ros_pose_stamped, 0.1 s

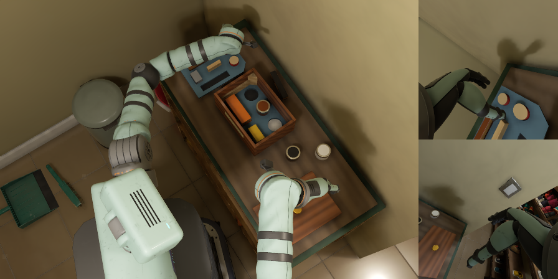R 475 -1 470, 0 0 -100, 100 0 0, 81, tips 13 -10 103, 18 89 104, 3 90 105. L 425 643 122, -2 0 -100, -6 -100 0, 63, tips 13 -2 105, 18 -78 106, 3 -77 106. Base. Camera 273 -203 1615, 0 33 -95, 97 -24 -8
right_pose: {position: {x: 0.4748, y: -0.0014, z: 0.4702}, orientation: {x: 0.709, y: 0.706, z: 0.001, w: 0.001}}
right_gripper: {position: 0.0806}
right_thumb: {thumb_x: 0.0126, thumb_y: -0.0103, thumb_z: 0.1033}
right_index: {index_x: 0.0178, index_y: 0.0890, index_z: 0.1043}
right_middle: {middle_x: 0.0034, middle_y: 0.0896, middle_z: 0.1053}
left_pose: {position: {x: 0.4251, y: 0.6435, z: 0.1215}, orientation: {x: -1.000, y: 0.029, z: 0.009, w: 0.001}}
left_gripper: {position: 0.0633}
left_thumb: {thumb_x: 0.0129, thumb_y: -0.0017, thumb_z: 0.1049}
left_index: {index_x: 0.0178, index_y: -0.0778, index_z: 0.1056}
left_middle: {middle_x: 0.0034, middle_y: -0.0773, middle_z: 0.1058}
base: {forward: 0.0000, left: 0.0000, turn_left: 0.000}

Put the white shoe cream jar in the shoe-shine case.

right_pose: {position: {x: 0.4752, y: -0.0016, z: 0.4700}, orientation: {x: 0.709, y: 0.706, z: 0.002, w: 0.000}}
left_pose: {position: {x: 0.4501, y: 0.5888, z: 0.1376}, orientation: {x: -0.991, y: 0.133, z: 0.023, w: 0.002}}
left_gripper: {position: 0.0806}
left_thumb: {thumb_x: 0.0130, thumb_y: 0.0108, thumb_z: 0.1027}
left_index: {index_x: 0.0178, index_y: -0.0888, index_z: 0.1046}
left_middle: {middle_x: 0.0034, middle_y: -0.0899, middle_z: 0.1047}
